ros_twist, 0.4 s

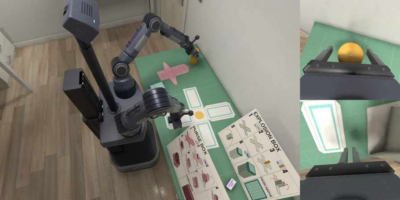R 343 -189 82, 0 -5 -100, 1 -100 5, 14. L 657 384 92, 55 17 -82, 29 -96 0, 110. Base. Camera 172 -635 1154, 4 53 -85, 98 -17 -6

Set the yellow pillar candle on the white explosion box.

right_twist: {linear: {x: 0.000, y: 0.000, z: 0.000}, angular: {x: 0.00, y: 0.00, z: 0.00}}
right_gripper: {position: 0.014}
left_twist: {linear: {x: 0.001, y: -0.001, z: 0.001}, angular: {x: 0.00, y: 0.02, z: 0.00}}
left_gripper: {position: 0.067}
cmd_vel: {linear: {x: 0.000, y: 0.000}, angular: {z: 0.000}}
